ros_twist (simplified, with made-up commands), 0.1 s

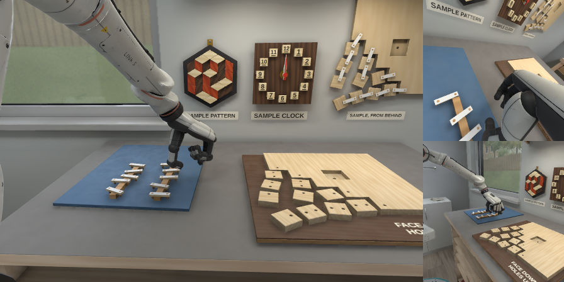R 586 -344 56, 7 8 -99, 27 -96 -6, 31, tips 22 30 159, 22 104 161, 9 61 105, -14 57 94, -30 55 84. Base. Camera -145 -185 389, 90 -28 -32, -30 -95 -1

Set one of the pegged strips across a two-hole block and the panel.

twist: {linear: {x: 0.147, y: 0.080, z: 0.001}, angular: {x: -0.08, y: 0.08, z: -0.70}}
gripper: {position: 0.032}
thumb: {thumb_x: 0.000, thumb_y: 0.000, thumb_z: 0.000}
index: {index_x: 0.000, index_y: 0.000, index_z: 0.000}
middle: {middle_x: 0.000, middle_y: 0.000, middle_z: 0.000}
ring: {ring_x: 0.000, ring_y: 0.000, ring_z: 0.000}
little: {little_x: 0.000, little_y: 0.000, little_z: 0.000}
cmd_vel: {linear: {x: 0.000, y: 0.000}, angular: {z: 0.00}}
